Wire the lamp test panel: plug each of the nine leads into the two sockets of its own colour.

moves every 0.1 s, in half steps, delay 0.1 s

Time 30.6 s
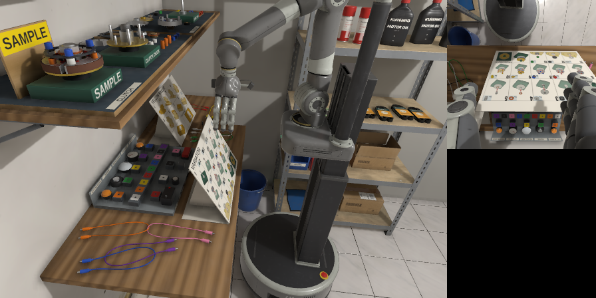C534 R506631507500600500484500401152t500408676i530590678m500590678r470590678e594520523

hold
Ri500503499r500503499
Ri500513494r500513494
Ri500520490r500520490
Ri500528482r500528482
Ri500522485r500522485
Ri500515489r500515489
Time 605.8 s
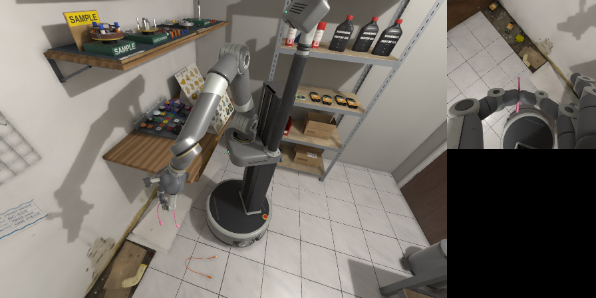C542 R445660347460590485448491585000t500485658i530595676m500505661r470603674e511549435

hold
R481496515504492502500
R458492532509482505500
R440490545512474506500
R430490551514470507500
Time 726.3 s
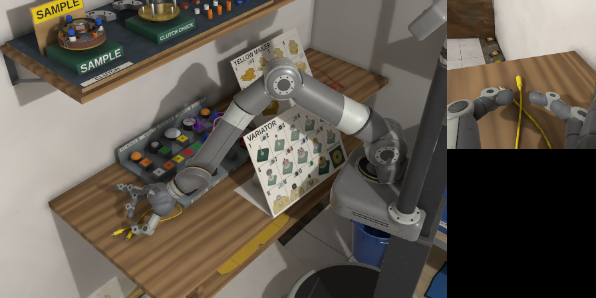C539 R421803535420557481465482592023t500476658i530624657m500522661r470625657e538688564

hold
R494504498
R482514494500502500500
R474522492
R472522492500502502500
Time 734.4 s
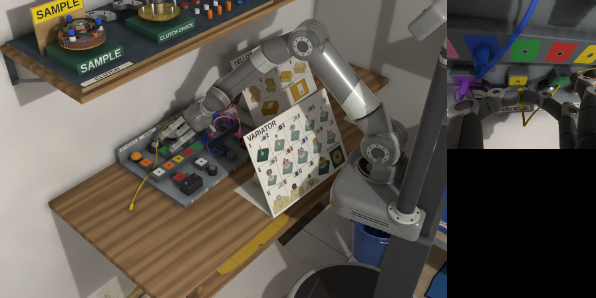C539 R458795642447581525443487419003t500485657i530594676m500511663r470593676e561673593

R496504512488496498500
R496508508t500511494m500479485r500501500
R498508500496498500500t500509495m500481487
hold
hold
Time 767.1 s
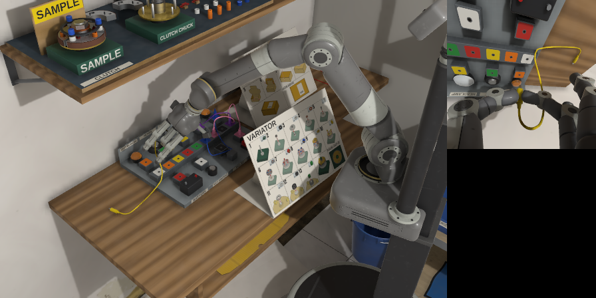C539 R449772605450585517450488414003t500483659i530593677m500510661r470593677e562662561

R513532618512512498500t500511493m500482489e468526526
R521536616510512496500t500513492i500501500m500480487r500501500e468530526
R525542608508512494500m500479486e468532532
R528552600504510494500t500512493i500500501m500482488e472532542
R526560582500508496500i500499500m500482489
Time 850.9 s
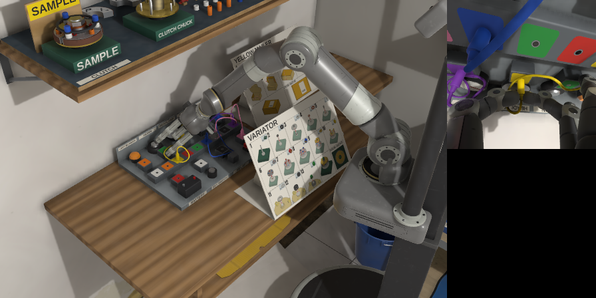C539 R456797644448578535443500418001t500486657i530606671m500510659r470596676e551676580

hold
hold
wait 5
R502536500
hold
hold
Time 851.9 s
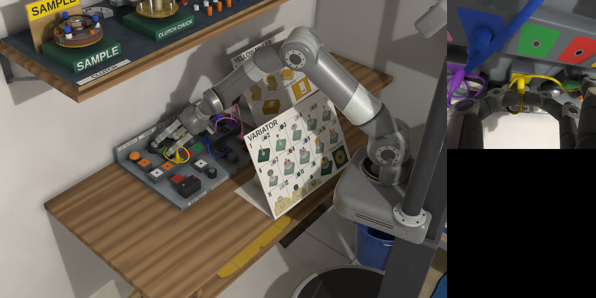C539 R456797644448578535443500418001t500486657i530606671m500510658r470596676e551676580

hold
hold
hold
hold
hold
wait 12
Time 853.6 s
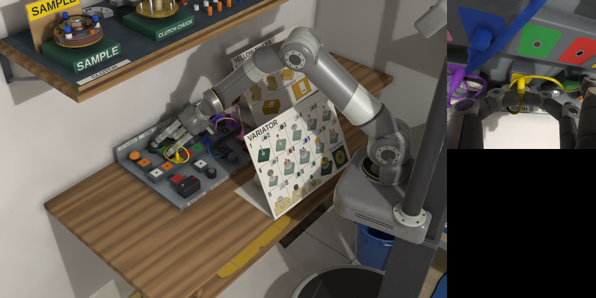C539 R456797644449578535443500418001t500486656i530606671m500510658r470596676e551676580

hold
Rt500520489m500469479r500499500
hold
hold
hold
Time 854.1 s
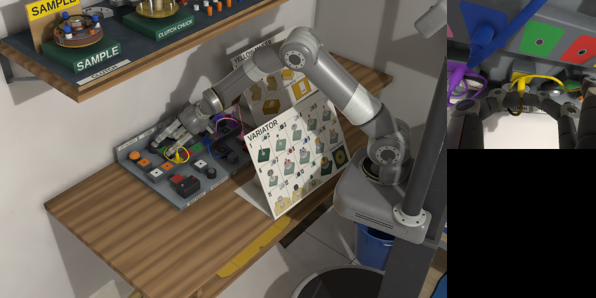C539 R456797645449578535444501417000t500488654i530607671m500507655r470594676e551676580

hold
hold
hold
hold
hold
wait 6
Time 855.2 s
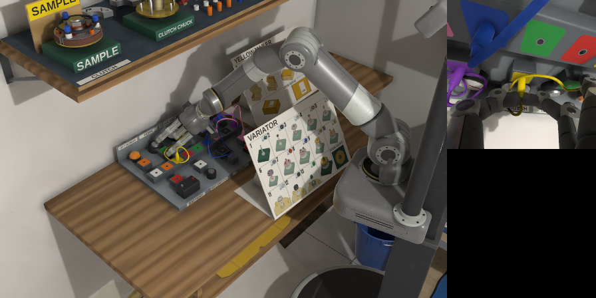C539 R456797645449578535444500417000t500488654i530607670m500507655r470594676e551676580

hold
hold
hold
hold
hold
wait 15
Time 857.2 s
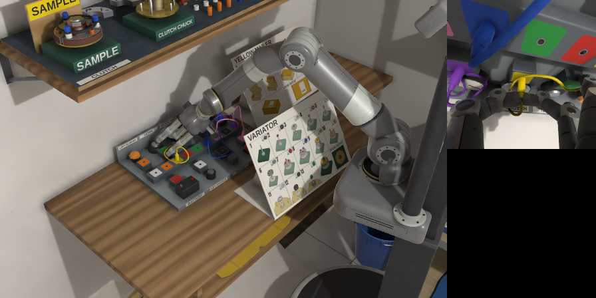C539 R456797644449578536443500418000t500488653i530607671m500507655r470594676e551676579

hold
hold
hold
hold
hold
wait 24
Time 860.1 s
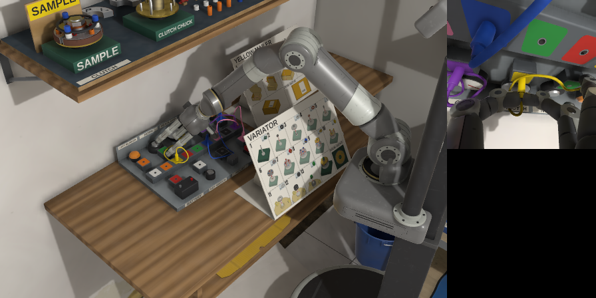C539 R456797644449578536443500418000t500489653i530606671m500506655r470594676e551676579

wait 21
R500534500
hold
hold
hold
hold
R500526500
R500516500
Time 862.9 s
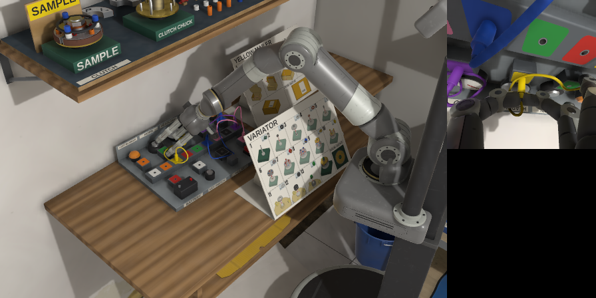C539 R456797644449578536443500418000t500489653i530606671m500506655r470594676e551676579

R500508500
R500502500
R500502502
R498502502t500520488i500495503m500469477
Rm500469476
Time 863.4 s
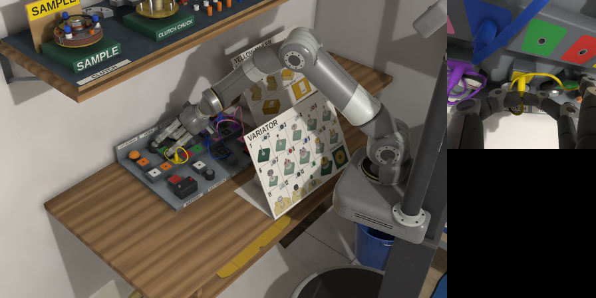C539 R456797644450579535443500418000t500489655i530604672m500506656r470594676e551676578

hold
Ri500497502
Rt500513492i500502498m500478485r500508496
Rt500501499i500513491m500496497r500520489
Rt500492503m500511503r500524486
Rt500490503i500517488m500513503r500520487
Rt500489504i500512490m500516505r500514489
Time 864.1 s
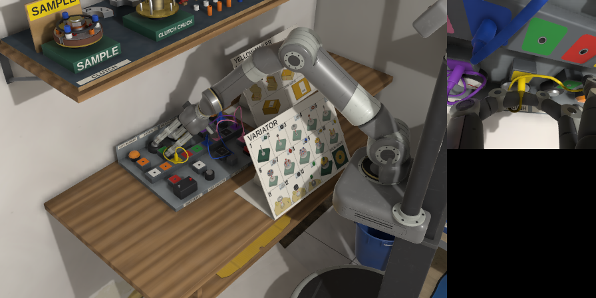C539 R456797644450579536442500418000t500486655i530614665m500509657r470615665e551676578

Rt500491503m500508503
Rt500493502i500503497m500502501
Ri500506494
Rt500497501i500507494
R502498500t500499501i500507493
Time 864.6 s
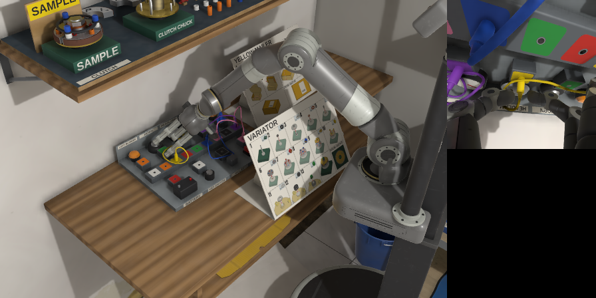C539 R456797644450579536442500419020t500476658i530620661m500520661r470625657e551676577

R502494502i500508492m500499499
R500490504t500501500
Rt500501500i500505494
R500498500t500501500i500505494
Rt500501500i500505493
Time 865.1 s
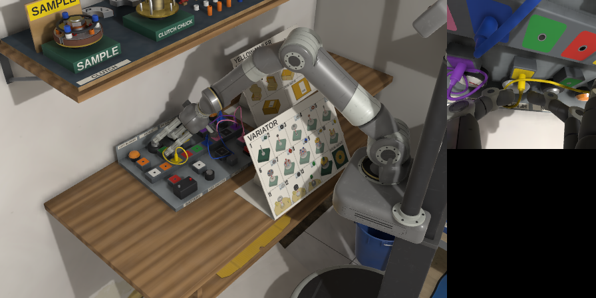C539 R456795644450579536442501419019t500477659i530624658m500519660r470625657e551675577

Rt500501499i500505493
R502500500500502500500t500501499i500505492
R510496500500508500500i500507491
R520490498500514500500t500501500i500508489
R524484498500518500500i500504495
R524480500498518498500i500500499
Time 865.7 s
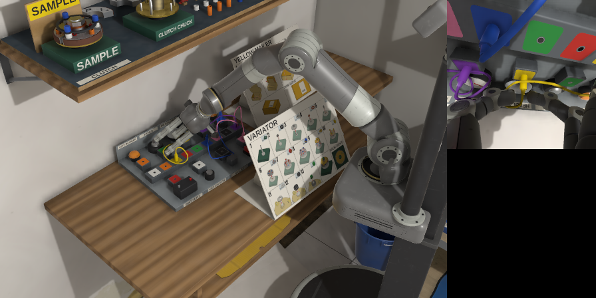C539 R459794644453579540436500423017t500479658i530626655m500519660r470625657e550674570

R518474504494514494500i500499501
R512466508490510490500e498498472
R508458508486508488500i500502498e500496482
R504456502486506490500i500504497e504494492
R502472502492502494500
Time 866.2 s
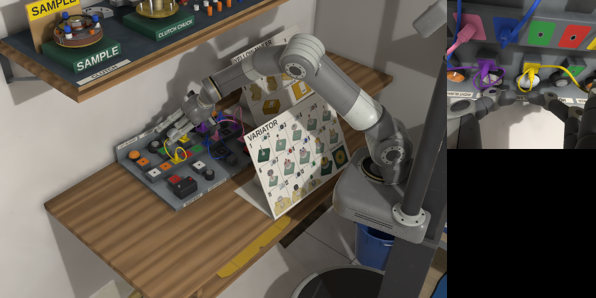C539 R463785645463585537428499431016t500479658i530622659m500519660r470625657e551672563

Ri500503497
R500500500i500501499
R500500500
R502500502
R512502506504500496500
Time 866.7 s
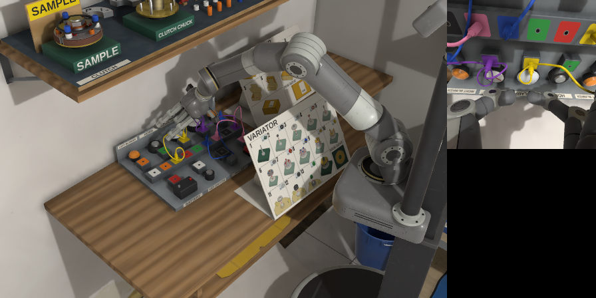C539 R464782645465586536428499431016t500479658i530625657m500519660r470625657e551672564

R522504510508500492500
R526498512510500490500
R526492512510502492500
R516494508506502494500
hold
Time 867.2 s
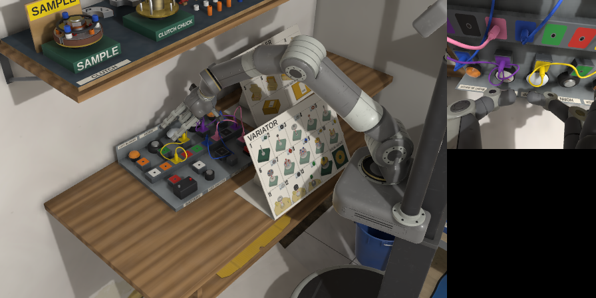C539 R469782648470586542428508431016t500479658i530625657m500519660r470625657e551672559

hold
hold
R516488496498502502500t500497500m500503500
R532474492494504506500
R552458488490506508500
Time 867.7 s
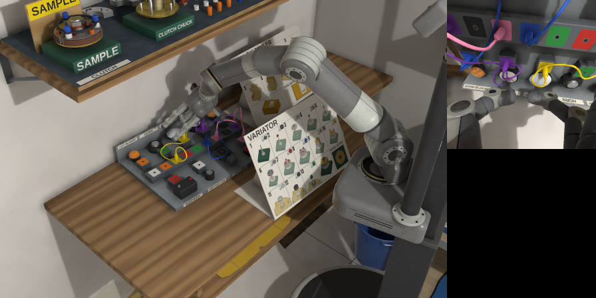C539 R471781648471586542427509432017t500479658i530625657m500519660r470625657e551672559

R570450488486510508500
R580450490484518510500
R584458494484528510500
R578468496486534508500e546472476
R572474498486538506500
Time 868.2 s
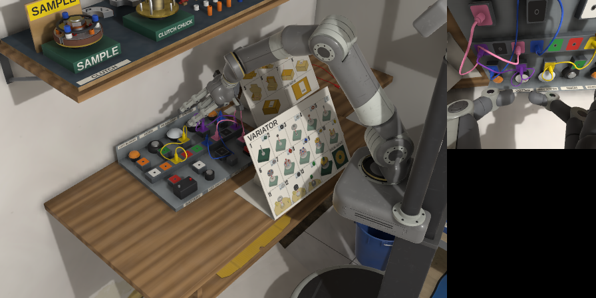C539 R492768646469588536416492446022t500476658i530625657m500522660r470625657e572656557

R568480500486540504500
R570482504486540504500
R568482506488538504500
R568484506488538504500
R570486508488538506500
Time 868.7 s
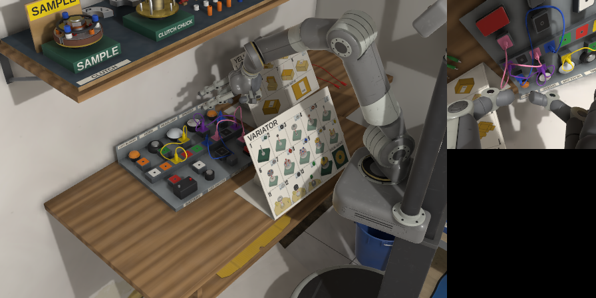C539 R510763646476590535404483478022t500476658i530625657m500522660r470625657e580652554

R570486510488538506500
R574488514486538504500
R576490518486538504500e518494500
R586494526486536504500e518494508
R594496534484532502500e518494520
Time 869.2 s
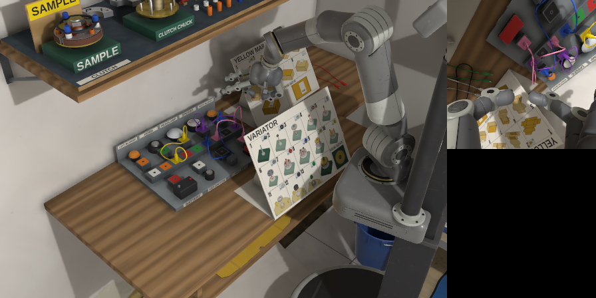C539 R530759650483593531404477516022t500476658i530625657m500522660r470625657e588649554

R598500544484528502500e506498530
R594506552484526502500e490504534
R590510554486526502500e460516536
R590514556486524502500e432526538
R584520558488518504500e426534552
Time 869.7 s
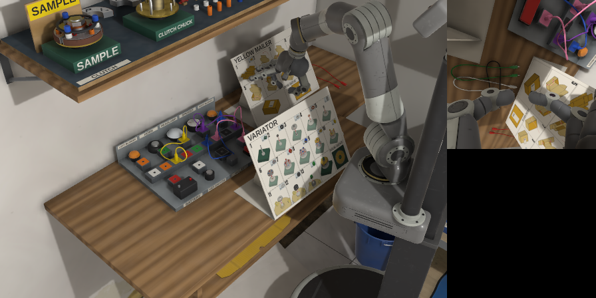C539 R556760662487597521413479545022t500476658i530625657m500522660r470625657e587649561

R578524560490512506500e438538566
R574526556490508506500e464534576
R566526552492506506500
R552522544496506504500
R536516530498504504500e512508544
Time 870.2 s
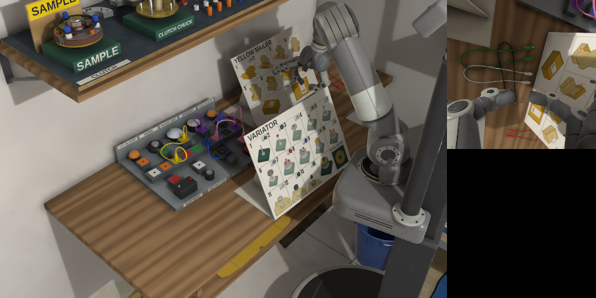C539 R577767678484598512420480557022t500476658i530625657m500522660r470625657e575658580

R516508514498502502500e512502524
R506500504e504500506
hold
hold
hold
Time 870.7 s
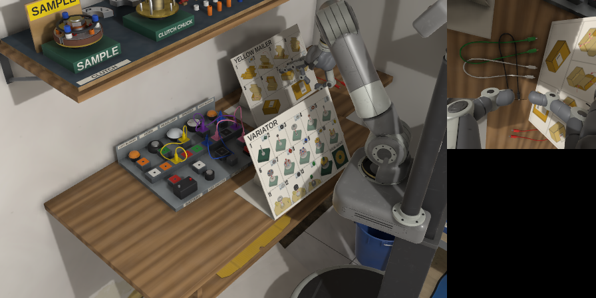C539 R582769682483598510422480559022t500476658i530625657m500522660r470625657e576660587

hold
R510508492496500502500t500496500m500504500
R524518484492502504500
R542530478486502508500
R552540470482502510500
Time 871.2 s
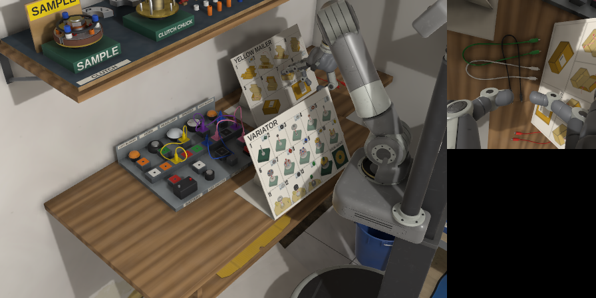C539 R585771680481598508422480560026t500474658i530625657m500524660r470625657e577660588

R558546464478502512500
R560550460476502512500e520522560
R556554454478502512500e518526560
R548558450478502512500
R542558446480500512500
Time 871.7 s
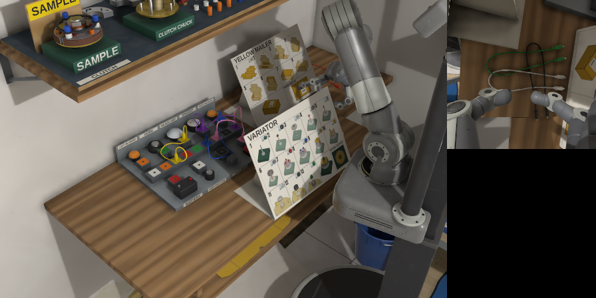C539 R601786668470594487426485565029t500473658i530625657m500526660r470625657e584665606

R534558444482500510500
R526556446484500510500
R518550452484500508500
R514540460488500506500
R510530470492498506500e504522526
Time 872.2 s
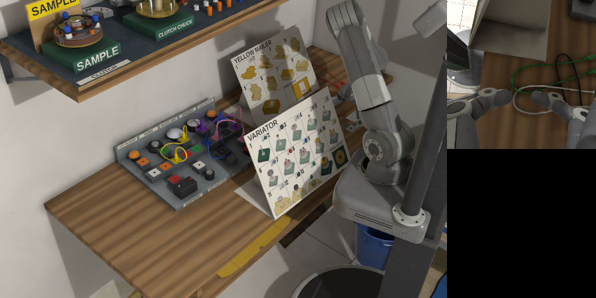C539 R608799654461588473427488567029t500473658i530625657m500526660r470625657e589671617

R506516484e500514516
R502504498498500500500
hold
hold
R492514496500496500500
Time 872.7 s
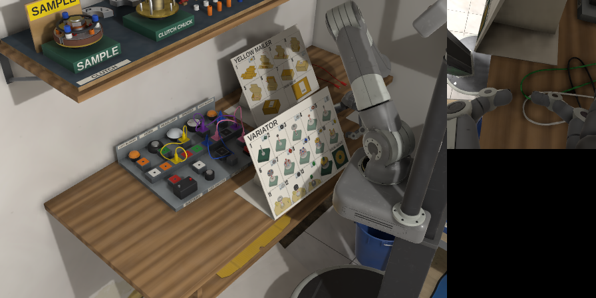C539 R610803650459586469427489567029t500473658i530625657m500526660r470625657e590674620

R486530492500490500500
R482536492500488498500
R484532492500490498500
R488524492500494500500
R492514496
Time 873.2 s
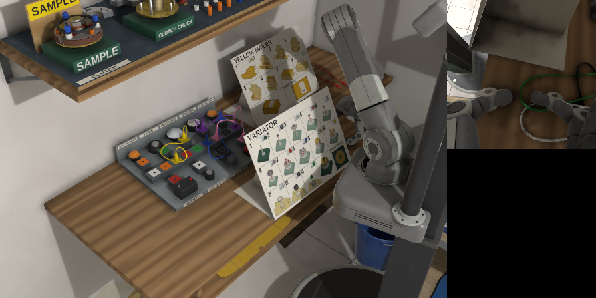C539 R606811649462586466422490561029t500473658i530625657m500526660r470625657e587678623

R494510498
Rr500499501
Rt500498503
hold
Rt500503503m500496500
Rt500504502m500495500
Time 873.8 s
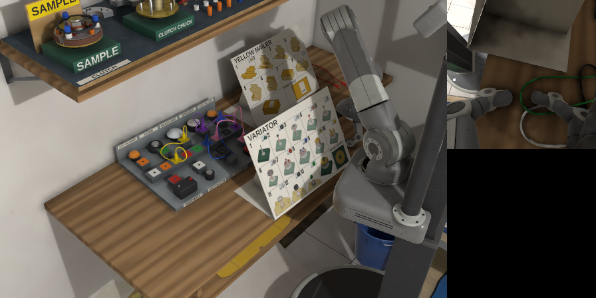C539 R606811648463586466421490561029t500473656i530625657m500526660r470626656e587678623

hold
Rm500495500
Rt500502502m500495500
Rm500495500
Rt500497502m500495500
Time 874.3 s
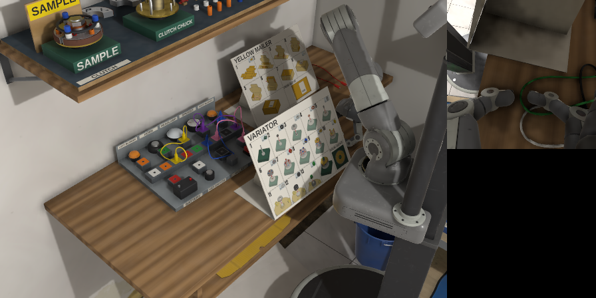C539 R606812648463586466421490561019t500476656i530625657m500519660r470626656e587678623

Rm500495500
Rm500495500
Rt500497502m500495500
Rm500495500
Rm500495500
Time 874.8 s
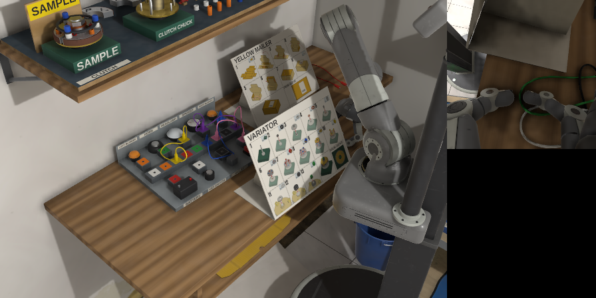C539 R606812648463586466421490561013t500476656i530625657m500512660r470626656e586678623

R498508498m500495500
Rm500495500
Rm500495500
Rt500502502i500499501m500498499r500498502
Rt500505501i500494505m500496497r500494506
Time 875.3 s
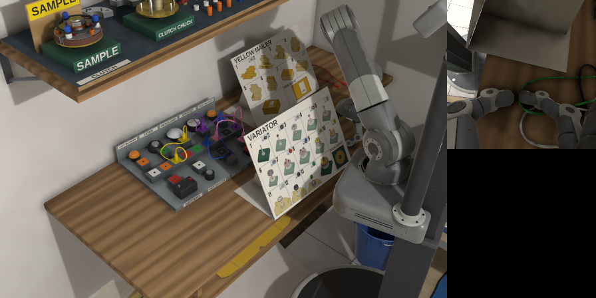C539 R606812648463586466421490561005t500476655i530625657m500504660r470626656e587678623

Rt500507500i500493506m500494495r500493506
R496506500i500493506m500494496
R496500498t500504500i500492506m500495498r500489509
R498494496t500504500i500492506m500495498r500488510
R500488496i500492506m500494498r500488510
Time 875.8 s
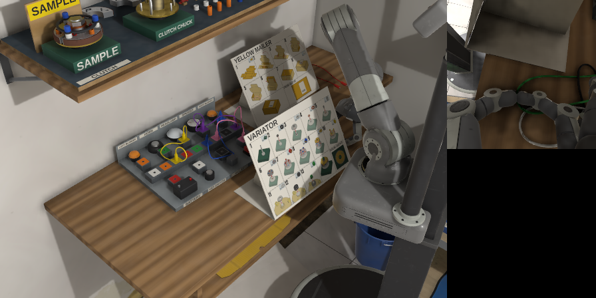C539 R605811648462586467422488561000t500481656i530615665m500501658r470620661e587677622

R500484496t500505499i500492505
R500478498i500492505r500492505
R500474500i500493504m500495497r500495503e494488486
R500482500t500503499i500493504m500497498r500496502
R500494500i500497501m500497499r500497502
